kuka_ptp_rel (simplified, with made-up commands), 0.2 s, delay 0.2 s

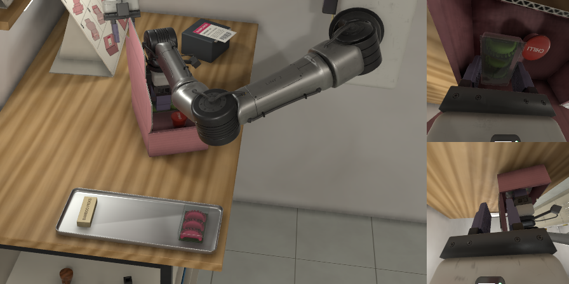R joints 90 -2 -85 39 112 -86 -73, 645 65 172, -20 40 -89, -92 -40 3, 32. L joints 69 37 -75 101 74 -95 85, 523 167 54, 0 0 -100, -41 91 0, 58. Torso joints 274. Base. Camera 201 1727 1123, 9 -79 -60, -99 -15 5

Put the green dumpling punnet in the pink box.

R: PTP_REL {A1 0.03, A2 -0.05, A3 0.00, A4 -0.19, A5 0.00, A6 -0.06, A7 -0.12}
L: PTP_REL {A1 -0.37, A2 -0.21, A3 -0.13, A4 -0.44, A5 -0.41, A6 0.39, A7 -0.21}
L: GRIP(49.1)
